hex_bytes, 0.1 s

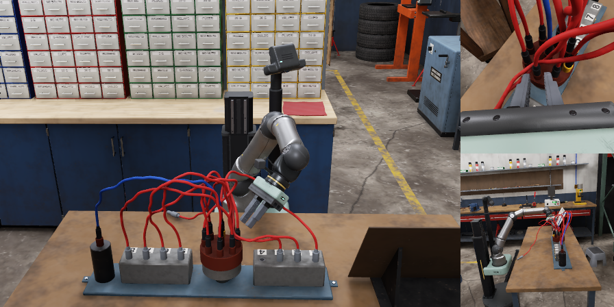R 37 719 1158, -62 69 -38, -52 0 85, 21. Base. Camera 917, -1 41 91, 100 2 0

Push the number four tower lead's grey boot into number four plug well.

7EE822721800800800D03800800800
